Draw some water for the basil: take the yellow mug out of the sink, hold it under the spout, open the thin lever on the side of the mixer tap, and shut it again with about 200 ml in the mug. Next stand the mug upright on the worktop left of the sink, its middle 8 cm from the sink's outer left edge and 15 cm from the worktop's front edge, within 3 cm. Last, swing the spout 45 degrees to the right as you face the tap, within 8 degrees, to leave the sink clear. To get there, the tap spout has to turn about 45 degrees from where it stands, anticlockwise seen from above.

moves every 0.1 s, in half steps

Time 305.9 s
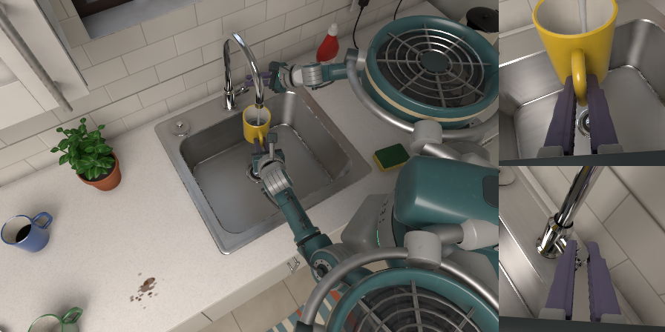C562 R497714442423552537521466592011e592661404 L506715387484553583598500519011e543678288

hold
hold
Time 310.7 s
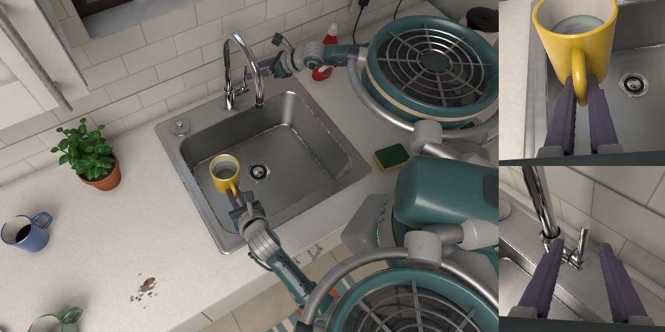C562 R499708446427560531543506590040e594655406 L487719348466553578591499541011e547699262

R542466426501470494505 L451510403502482500500
R532462419501464492500 L450510401502482500500
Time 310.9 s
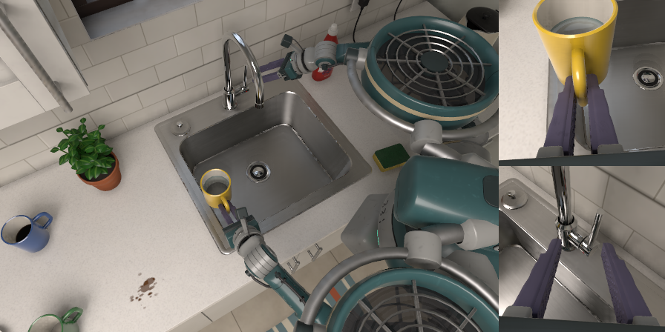C562 R506704438425562524534504594045e602653407 L481720335460553575588499548011e547701257

R528460416503462490500 L448508400500482502500
R530460417503462490500 L448508400500482502500
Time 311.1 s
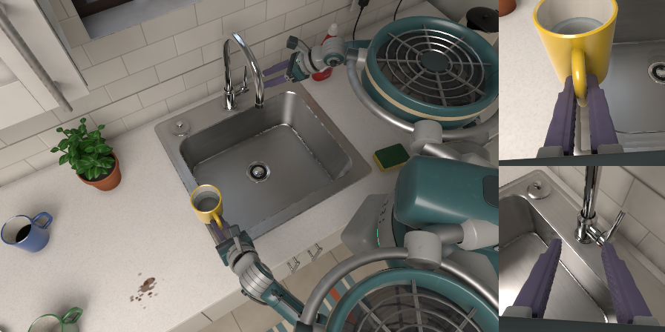C562 R509700429425564515521502598045e607652407 L476721325455553572585499553011e548701252

R530460419501462490503 L450508399502482500500
R530462421501462490500 L453514403502484500500
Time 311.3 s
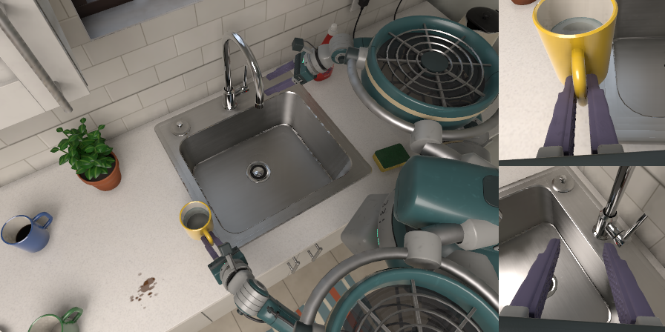C562 R513696420426567505508501600048e612652407 L470723314451553569581499559011e548701247

R528462420503462492500 L455520411500484502500e498494460
R514464421503464492500 L468534441500488502500
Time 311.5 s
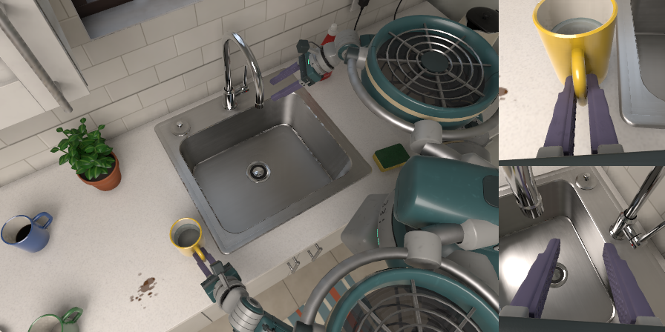C562 R515693414427569499498500600048e614651407 L467724307448553567578499562011e548701242

R491468425501468492500 L485546472
R462476442501478494500 L496544496
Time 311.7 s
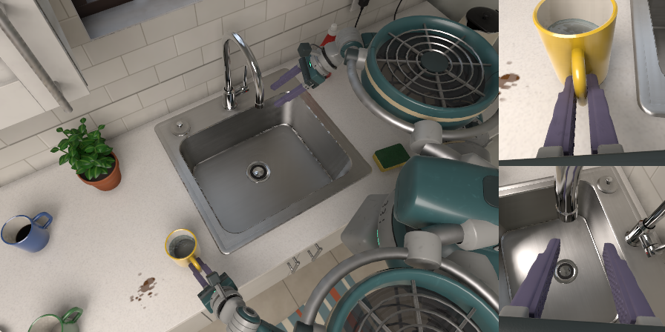C562 R516689404431571489484499599048e612650407 L464730301445553565576499565011e548701242

R437488464500488498497 L500528500
R434496479 L500514500
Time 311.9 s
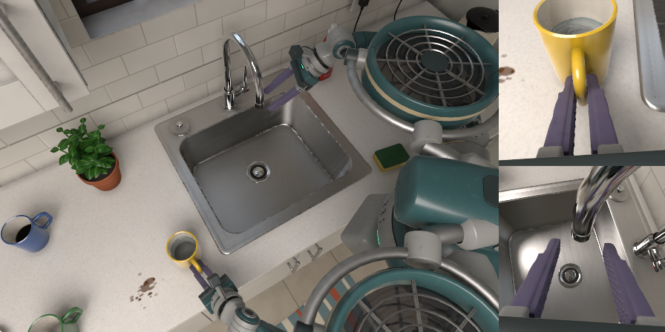C562 R509688400432572486479499598048e605649407 L464733301445553565576500565011e548701242

R447498487
R471498493
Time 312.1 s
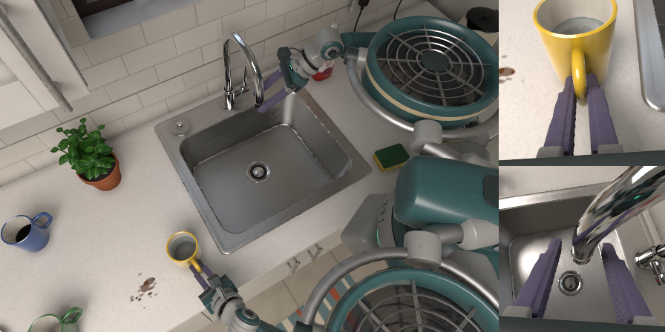C562 R503687399432572485478500598045e599649407 L463734301445552565576500565011e549701242

hold
hold
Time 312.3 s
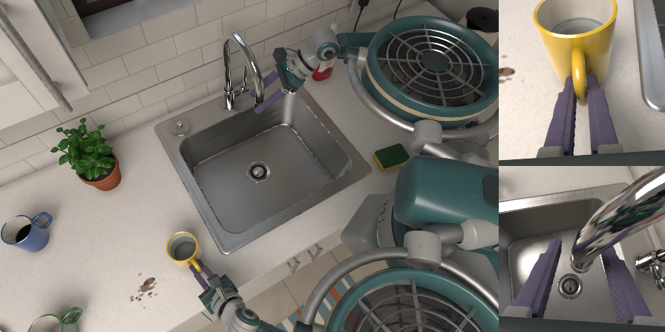C562 R502687398432572485478499598045e598649406 L463734301445552565576500565011e549701242

hold
hold
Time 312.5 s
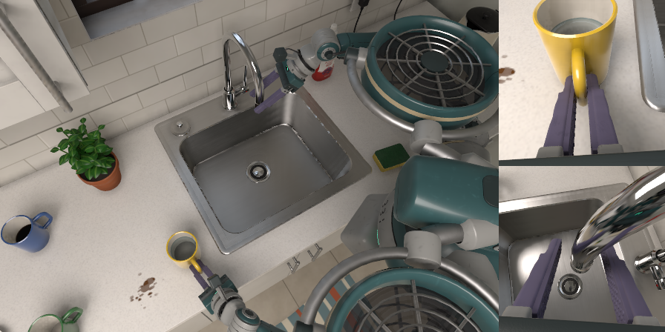C562 R502687398432572485478499598045e598649406 L463734301445552565576500565011e549701242

hold
L500498500502500500500
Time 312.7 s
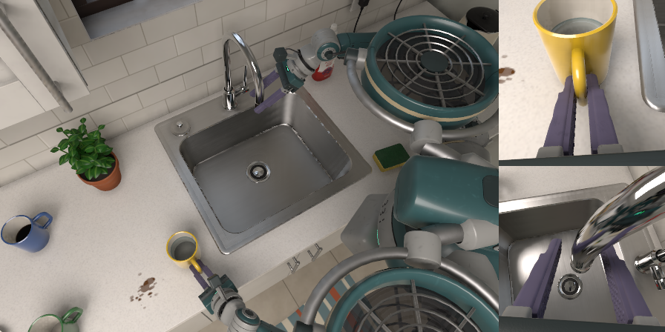C562 R502687398432572485478499598045e598649406 L463734301445552565576500565011e549701242

hold
hold
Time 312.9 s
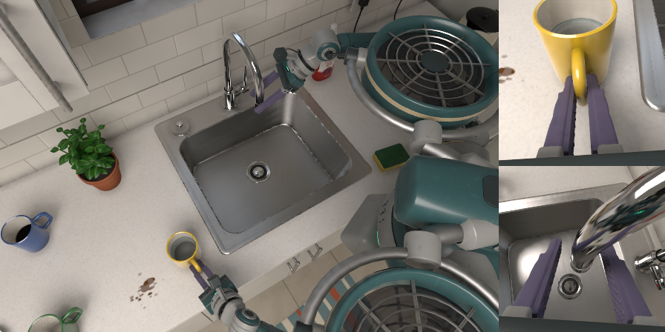C562 R502687398432572485479499598045e598649406 L463734301445552565576499565011e549701242

hold
hold
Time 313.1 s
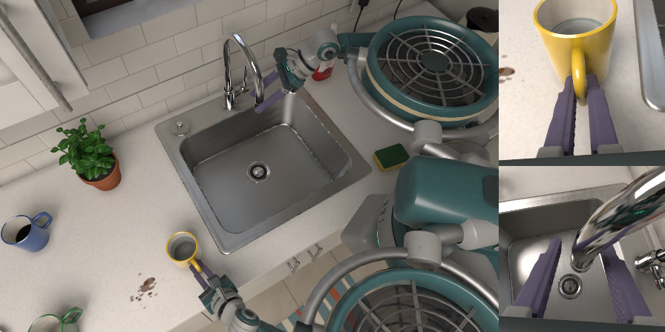C562 R502687398432572485479499598045e598649406 L463734301445552565576499565011e549701242

hold
hold
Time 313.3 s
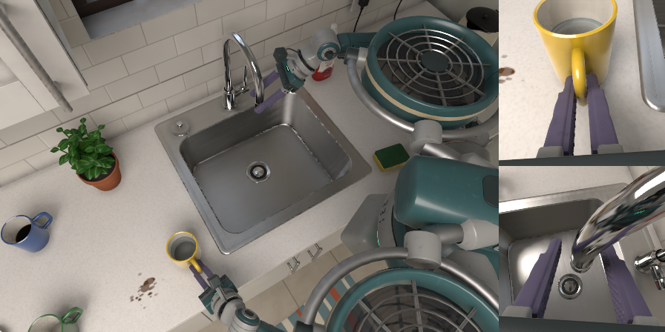C562 R502687398432572485479499598045e598649406 L463734301445552565576499565011e549701242

hold
R500500500500500500491 L500500500500500500515
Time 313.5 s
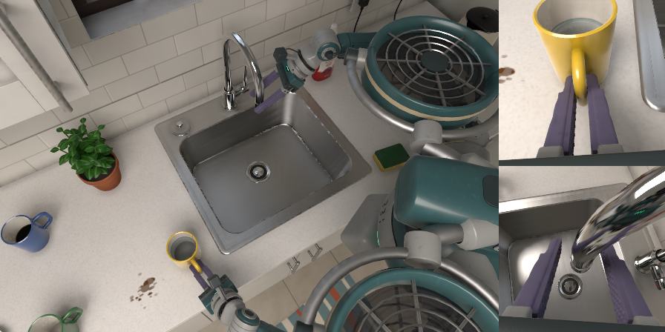C562 R502687398432572485479499598045e598649406 L463734301445552565576499565011e549701242

hold
hold
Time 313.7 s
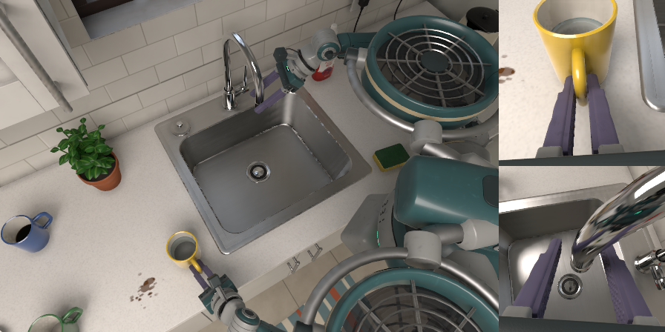C562 R502687398432572485479499598045e598649406 L463733301445552565576500565016e549701242

hold
hold
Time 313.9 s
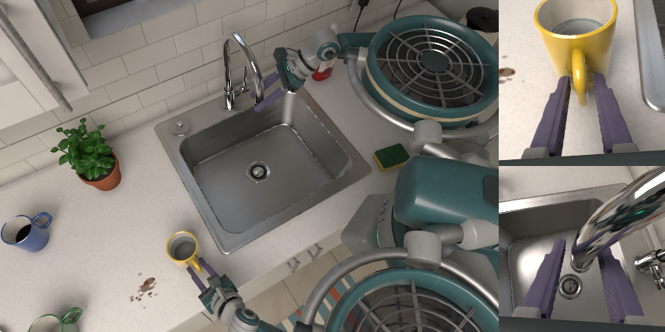C562 R502687398432572485479499598036e598649406 L463733301445552565576499565026e549701242

hold
R500500500500500500483 L500500498500500500506
